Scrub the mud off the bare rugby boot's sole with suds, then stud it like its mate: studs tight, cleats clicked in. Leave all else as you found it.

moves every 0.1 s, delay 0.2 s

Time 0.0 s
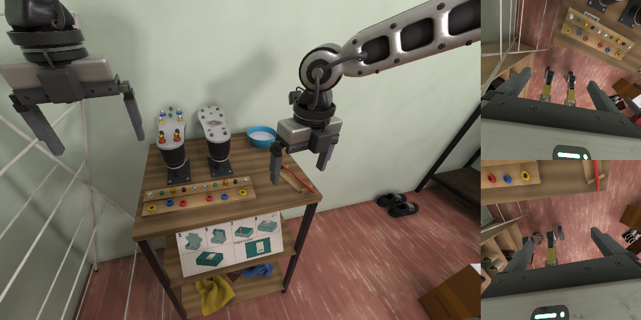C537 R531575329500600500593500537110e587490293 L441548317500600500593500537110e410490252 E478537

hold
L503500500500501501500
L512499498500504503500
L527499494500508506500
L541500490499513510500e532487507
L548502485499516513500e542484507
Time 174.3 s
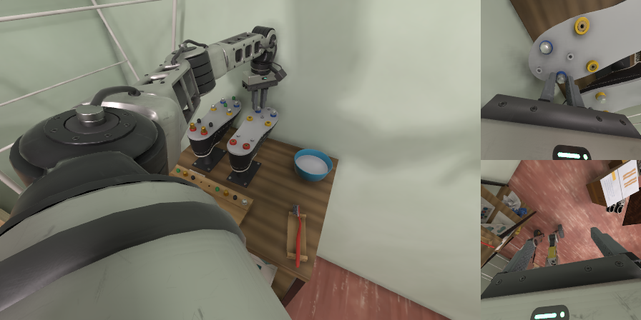C544 R606571216500600500552500415110e581486155 L517593411500600500417500444020e475539352 E558544

L500501500500454500500
L500500500500457500500
L500500500500473500500
hold
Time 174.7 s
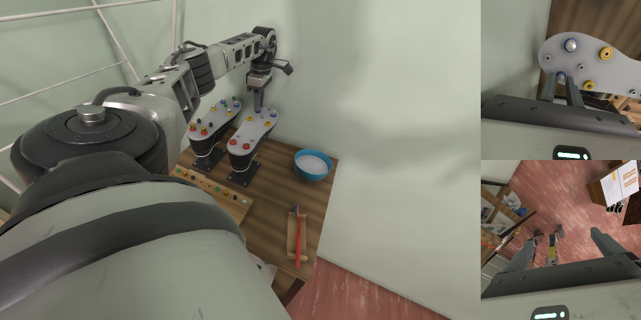C544 R606571216500600500552500415110e581486155 L517592411500600500476500403020e475540352 E558544

hold
L500500500500500500480
hold
hold
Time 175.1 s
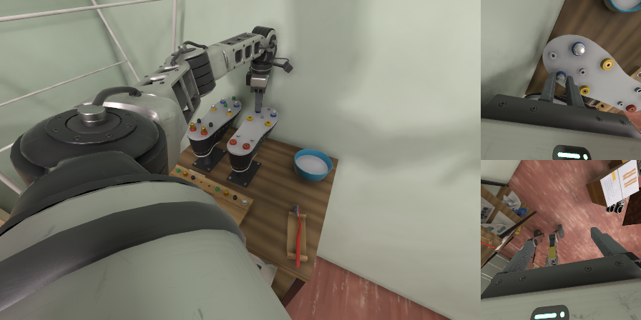C544 R606571216500600500552500415110e581486155 L517593411500600500479500402013e475540352 E558544

hold
hold
hold
L500500500500519500500
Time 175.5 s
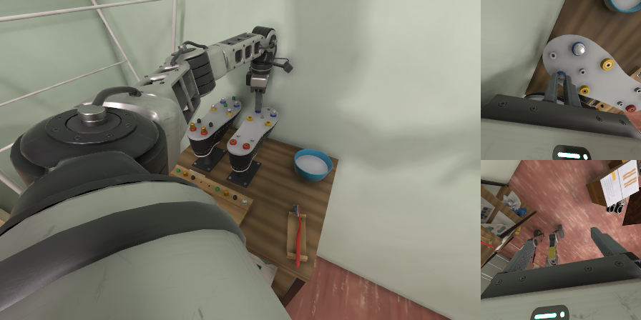C544 R606571216500600500552500415110e581486155 L517593411500600500479500402012e475540352 E558544

L500500500500538500500
L500500500500544500500
L500500500500544500500
L500500500500545500500
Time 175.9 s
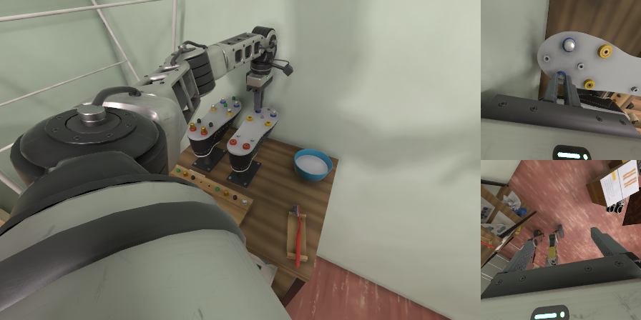C544 R606571216500600500552500415110e581486155 L517593411500600500439500421012e475540352 E558544

L500500500500542500500
L500500500500527500500
L500500500500512500510
L500500500500504500508
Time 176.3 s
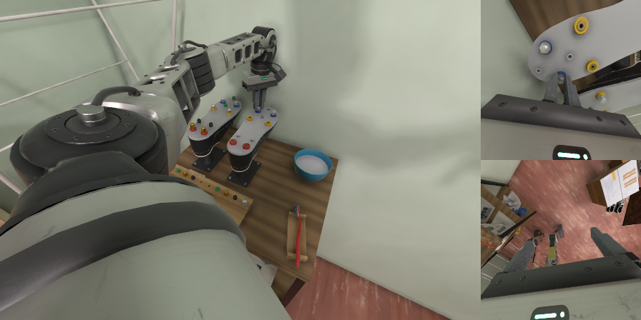C544 R606571216500600500552500415110e581486155 L517593411500600500405500468015e475539352 E558544

hold
hold
hold
hold
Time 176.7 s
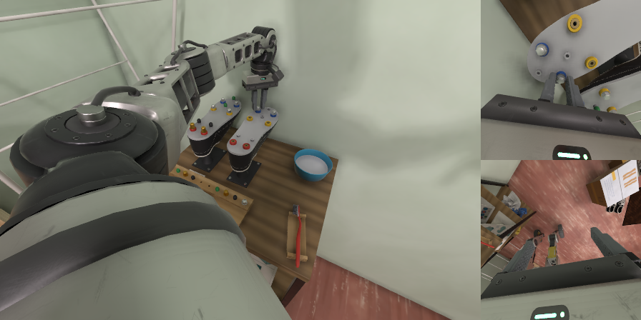C544 R606571216500600500552500415110e581486155 L517593411500600500405500470020e475539352 E558544

L500500500500480500500
L500500500500461500500
L500500500500455500500
L500500500500454500500
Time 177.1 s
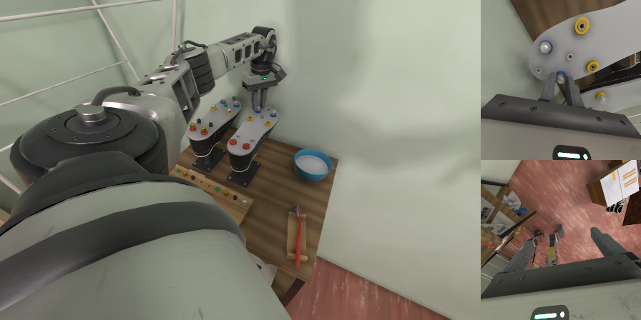C544 R606571216500600500552500415110e581486155 L517593411500600500422500437020e475539352 E558544

L500500500500454500500
L500500500499458500500
L501500500499474500500
L501500500500490500500
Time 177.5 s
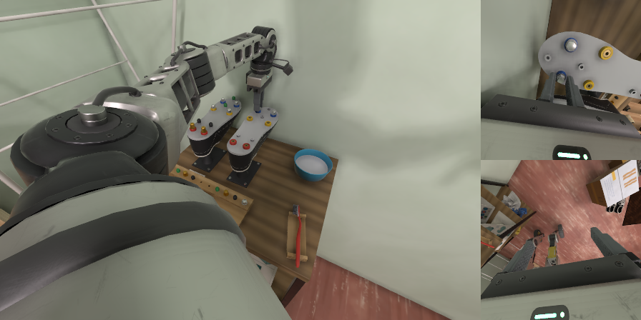C544 R606571216500600500552500415110e581486155 L517593411500600500475500403020e476540352 E558544

L500500500
L499500500500500500480
hold
hold
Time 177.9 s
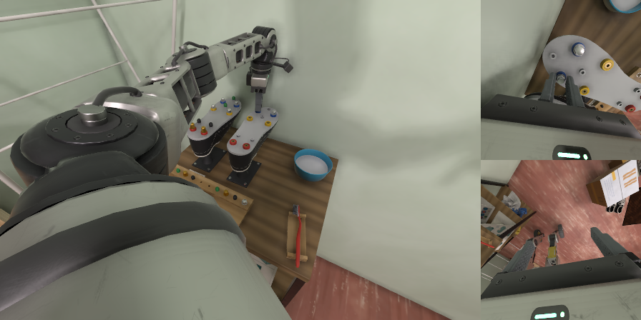C544 R606571216500600500552500415110e581486155 L518593411500600500479500402015e476540352 E558544

hold
hold
hold
L500500500500519500500
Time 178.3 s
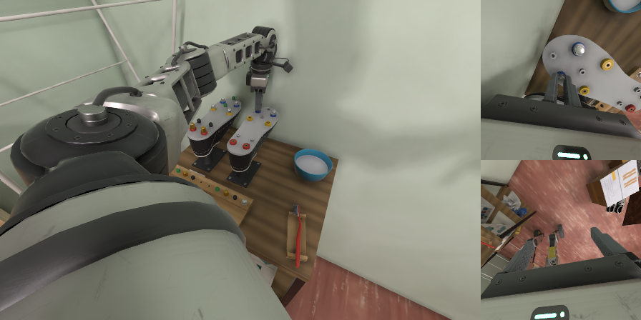C544 R606571216500600500552500415110e581486155 L517593411500600500479500402012e476540352 E558544

L500500500500538500500
L500500500500544500500
L500500501500544500500
L500500501500545500500
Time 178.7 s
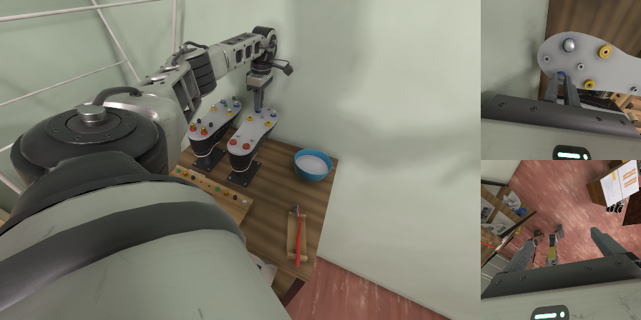C544 R606571216500600500552500415110e581486155 L517593411500600500432500427012e476540352 E558544

L500500501501542500500
L500500501501527500500
L500500501500512500510
L500500501500504500508
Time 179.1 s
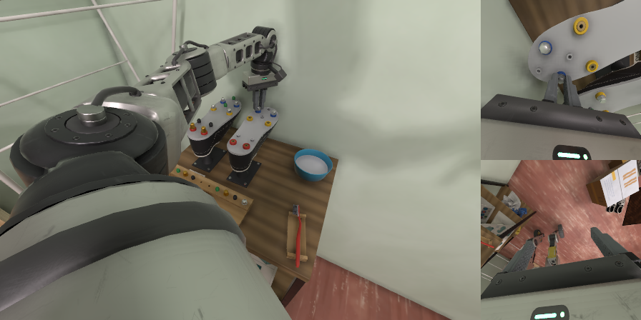C544 R606571216500600500552500415110e581486155 L517593411500600500406500467012e476539352 E558544

hold
hold
hold
hold
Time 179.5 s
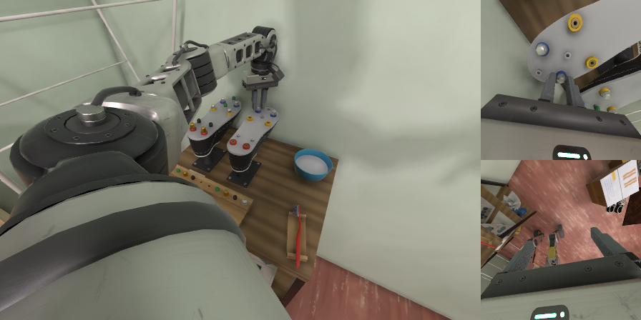C544 R606571216500600500552500415110e581486155 L517593411500600500405500470020e476539352 E558544

hold
L500500500500480500500
L500500500500461500500
L500500500500455500500
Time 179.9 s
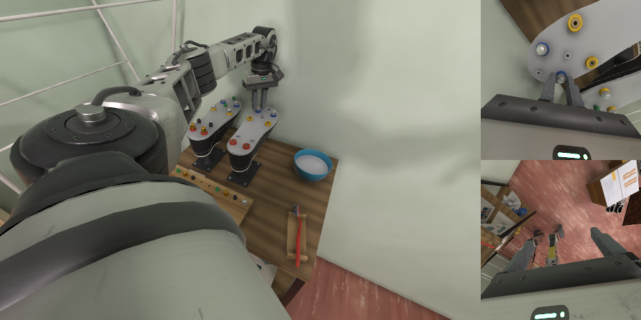C544 R606571216500600500552500415110e581486155 L517593411500600500413500451020e476539352 E558544

L500500500500454500500
L500500500500454500500
L500500499500458500500
L500500499500474500500
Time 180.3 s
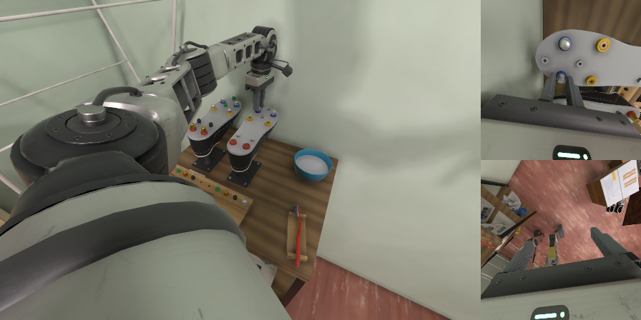C544 R606571216500600500552500415110e581486155 L517593411500600500456500410020e476540352 E558544

L500500500500490500500
hold
L500500500500500500480
hold
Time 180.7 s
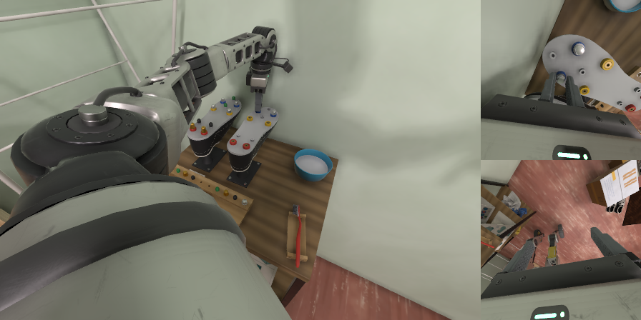C544 R606571216500600500552500415110e581486155 L518593411500600500479500402020e476540352 E558544

hold
hold
hold
hold
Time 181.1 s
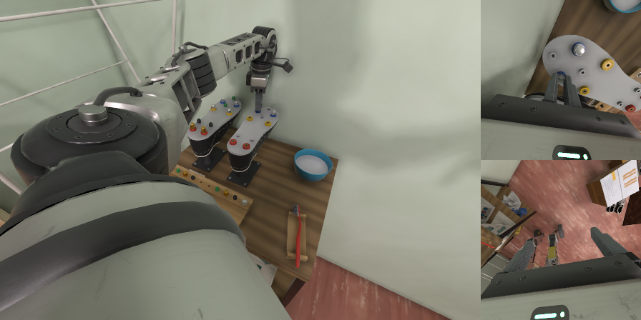C544 R606571216500600500552500415110e581486155 L517593411500600500479500402012e476540352 E558544

L500500500500519500500
L500500500500538500500
L500500500500544500500
L500500501500544500500
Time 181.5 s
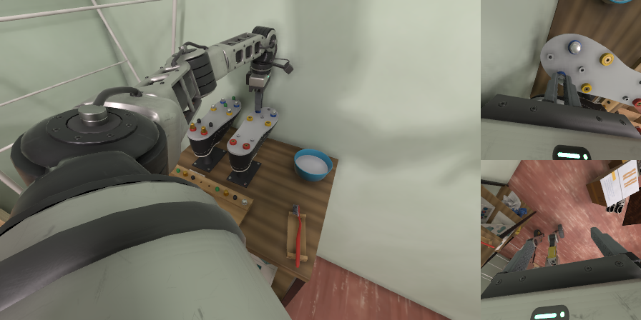C544 R606571216500600500552500415110e581486155 L517593411500600500445500416012e476540352 E558544

L500500501500545500500
L500500501500542500500
L500500501501527500500
L500500501501512500510
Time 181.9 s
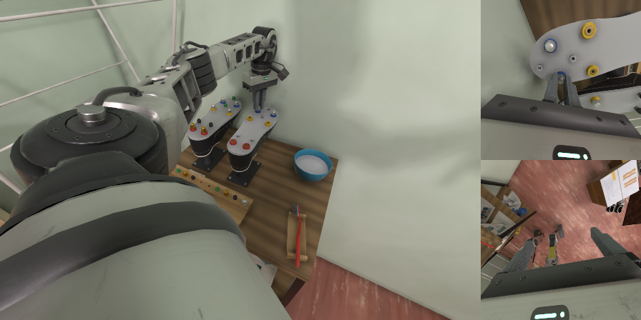C544 R606571216500600500552500415110e581486155 L517593411500600499408500460012e476540352 E558544

L500500501500504500508
hold
hold
hold
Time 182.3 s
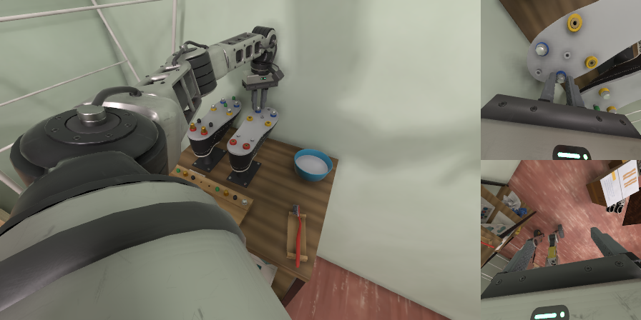C544 R606571216500600500552500415110e581486155 L517593411500600500405500470020e476540352 E558544

hold
L500500500500480500500
L500500500500461500500
L500500500500455500500
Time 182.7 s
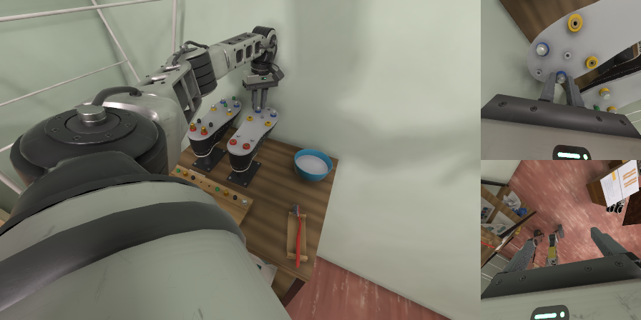C544 R606571216500600500552500415110e581486155 L517593411500600500409500459020e476540352 E558544

L500500500500454500500
L500500500500454500500
L500500500500457500500
L500500500500474500500
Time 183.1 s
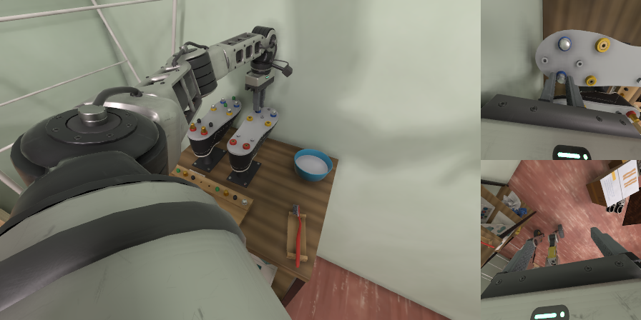C544 R606571216500600500552500415110e581486155 L517593411500600500464500407020e476540352 E558544

L500500500500491500500
hold
L500500500500500500480
hold
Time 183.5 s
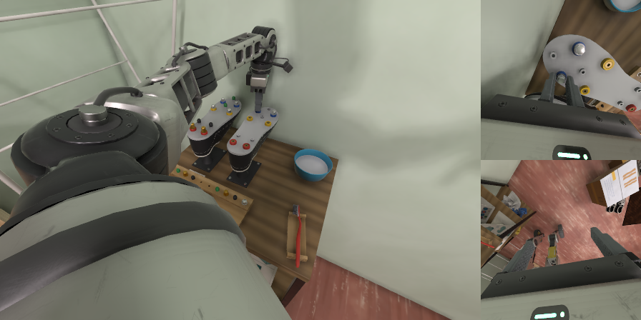C544 R606571216500600500552500415110e581486155 L517593411500600500479500402016e476540352 E558544

hold
hold
hold
hold
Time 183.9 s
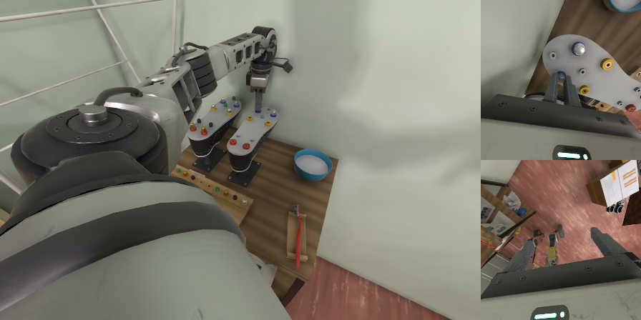C544 R606571216500600500552500415110e581486155 L517593411500600500479500402012e476540352 E558544

L500500500500519500500
L500500500500538500500
L500500500500544500500
L500500500500544500500
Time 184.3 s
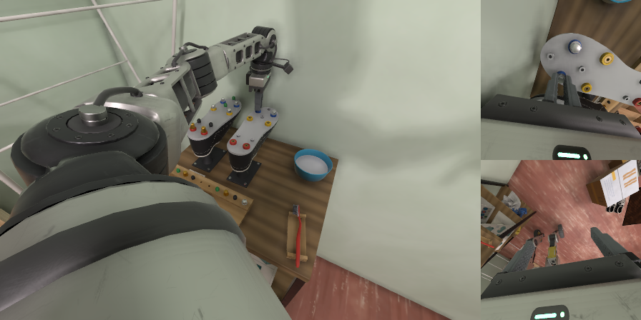C544 R606571216500600500552500415110e581486155 L517593411500600500445500416012e476540352 E558544

L500500500500544500500
L500500500500542500500
L500500500500528500500
L500500500500512500510
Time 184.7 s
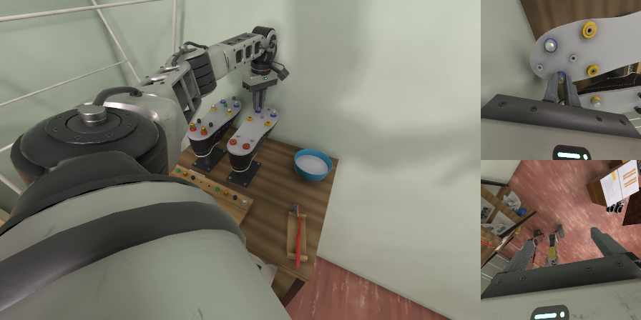C544 R606571216500600500552500415110e581486155 L517593411500600500407500464012e476540352 E558544

L500500500500503500508
hold
hold
hold
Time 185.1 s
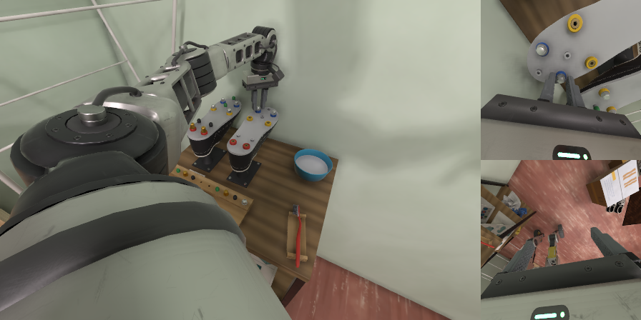C544 R606571216500600500552500415110e581486155 L517593411500600500405500470020e476540352 E558544

hold
L500500500500481500500
L500500500500461500500
L500500500500455500500
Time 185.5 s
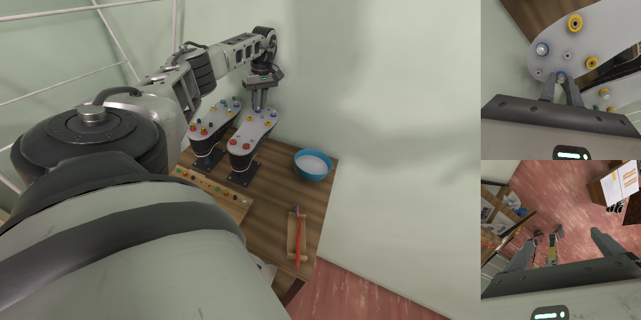C544 R606571216500600500552500415110e581486155 L517593411500600500409500459020e476540352 E558544

L500500500500455500500
L500500500500454500500
L500500500500457500500e499497500
L500500500500473500500
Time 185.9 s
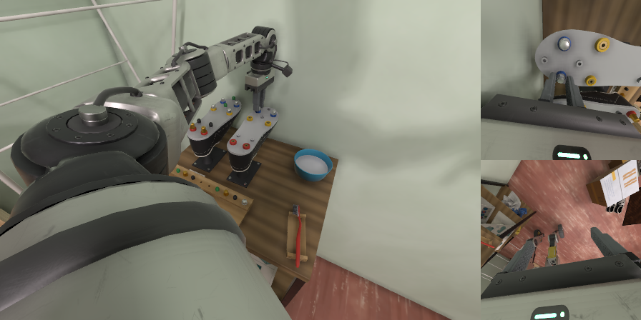C544 R606571216500600500552500415110e581486155 L517593411500600500456500410020e476540352 E558544

hold
hold
L500500500500500500480
hold
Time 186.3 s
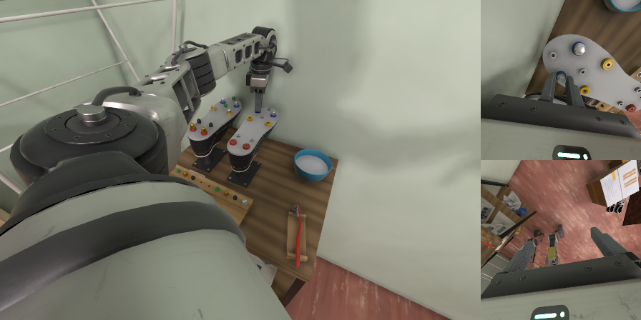C544 R606572216500600500552500415110e581486155 L517593411500600500479500402020e476540352 E558544

hold
hold
hold
hold
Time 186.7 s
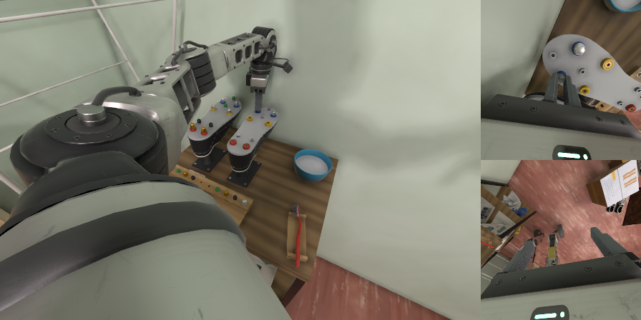C544 R606572216500600500552500415110e581486155 L517593411500600500479500402012e476540352 E558544

L501500500500519500500
L501500500500538500500
L501500500500544500500
L500500500500544500500
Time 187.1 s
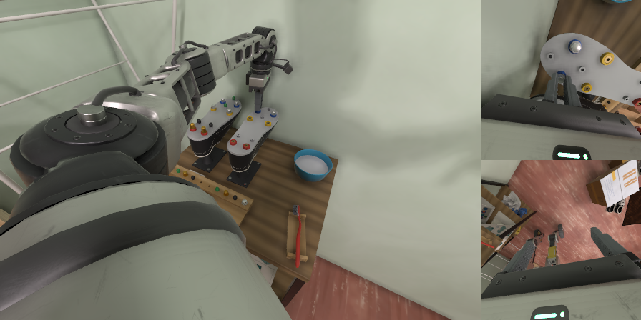C544 R606572216500600500552500415110e581486155 L517593411500600500445500416012e476539352 E558544

L500500500500545500500
L500500500500542500500
L500500500500527500500
L500500500500512500510
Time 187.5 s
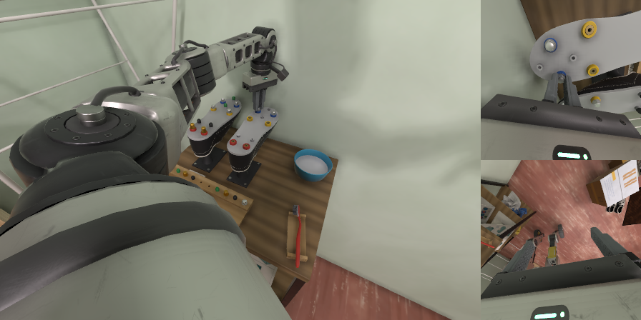C544 R606572216500600500552500415110e581486155 L517593411500600500407500464012e476539352 E558544

L500500500500504500508
hold
hold
hold
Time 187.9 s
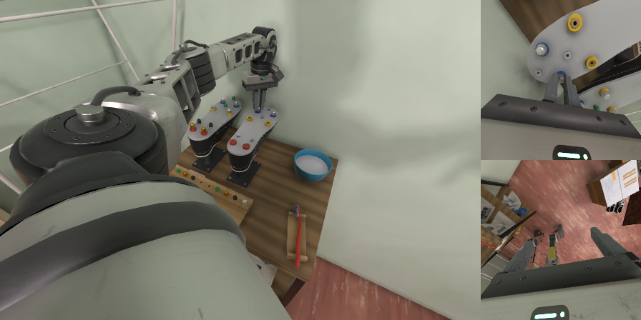C544 R606572216500600500552500415110e581486155 L517593411500600500405500470012e476539352 E558544

hold
hold
hold
hold
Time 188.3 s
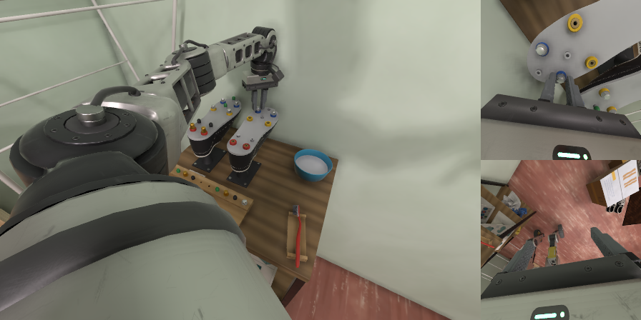C544 R606572216500600500552500415110e581486155 L517593411500600500405500470020e476539352 E558544

hold
L500500500500480500500
L500500500500461500500
L500500500500455500500
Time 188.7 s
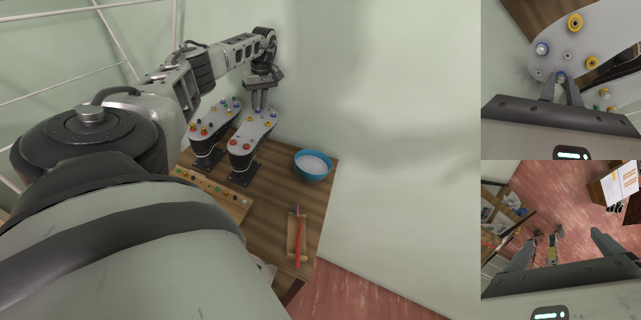C544 R606572216500600500552500415110e581486155 L517593411500600500413500451020e476539352 E558544

L500500500500455500500
L500500500500454500500
L500500500500457500500
L500500500500473500500
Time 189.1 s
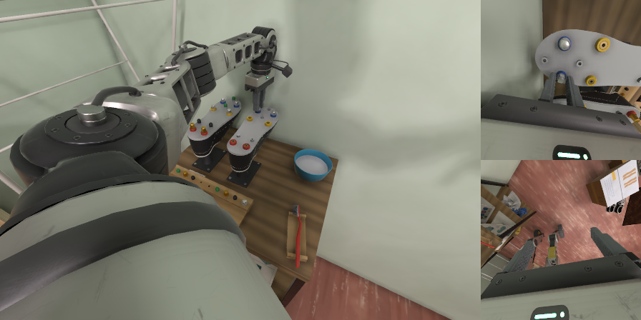C544 R606572216500600500552500415110e581486155 L517593411500600500456500410020e476540352 E558544

hold
hold
L500500500500500500480
hold
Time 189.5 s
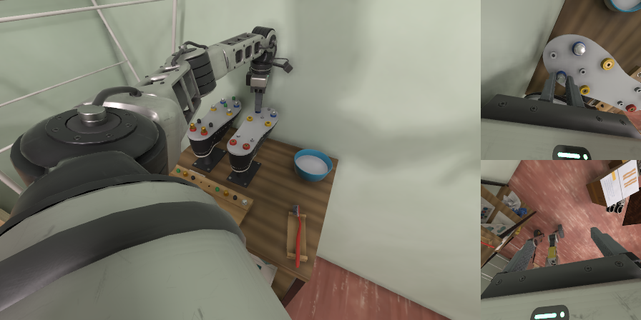C544 R606572216500600500552500415110e581486155 L517593411500600500479500402020e476540352 E558544

hold
hold
hold
hold
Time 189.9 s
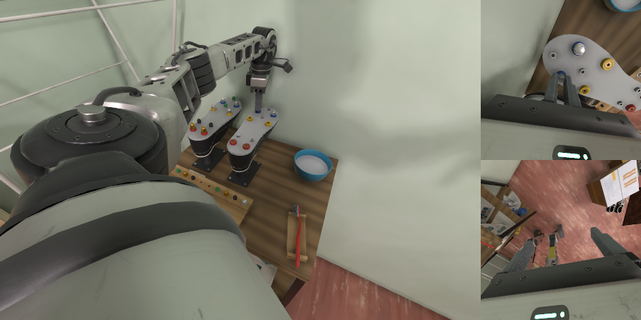C544 R606572216500600500552500415110e581486155 L517593411500600500479500402012e476540352 E558544

L500500500500519500500
L501500500500538500500
L501500500500544500500
L500500500500544500500
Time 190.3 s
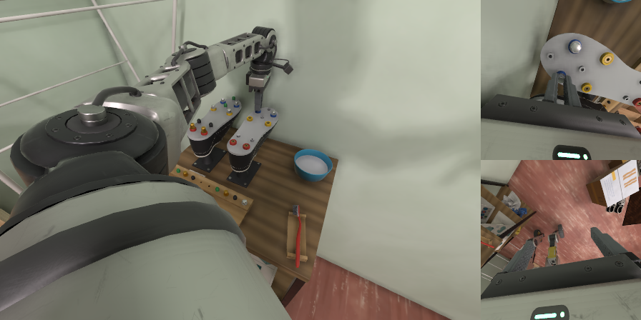C544 R606572216500600500552500415110e581486155 L517593411500600500445500416012e476540352 E558544

L500500500500545500500
L500500500500542500500
L500500500500527500500
L500500500500512500510
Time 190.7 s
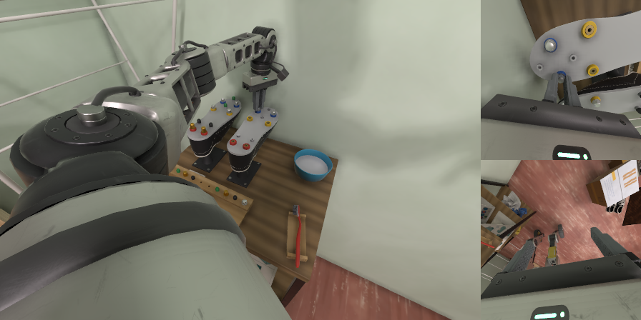C544 R606572216500600500552500415110e581486155 L517593411500600500407500464012e476539352 E558544

L500500500500504500508
hold
hold
hold
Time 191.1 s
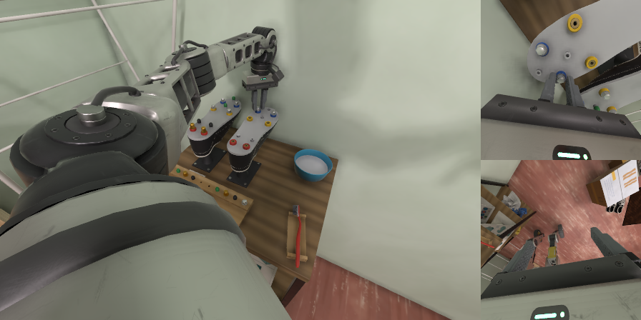C544 R606572216500600500552500415110e581486155 L517593411500600500405500470020e476539352 E558544

hold
L500500500500480500500
L500500500500461500500
L500500500500455500500
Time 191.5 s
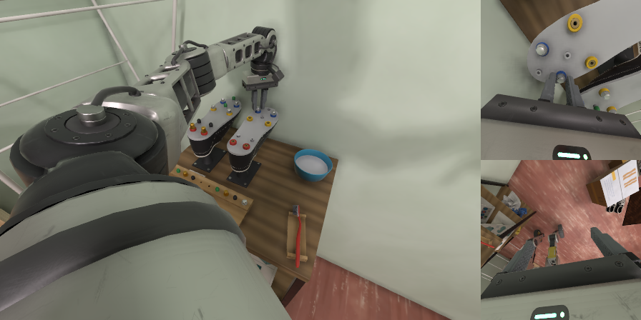C544 R606572216500600500552500415110e581486155 L517593411500600500409500459020e476539352 E558544

L500500500500454500500
L500500500500454500500
L500501500500458500500
L500501500500474500500
